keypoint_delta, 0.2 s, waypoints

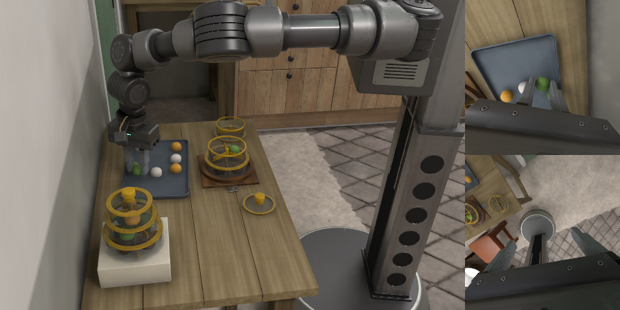R 114 354 1356, 0 100 0, 9 0 100, 110. L -215 650 927, 0 100 0, -94 0 33, 27. Base. Camera 687, 1 55 84, 100 -2 0

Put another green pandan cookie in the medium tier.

R501500500 L515473501503500497495500503 B500500500
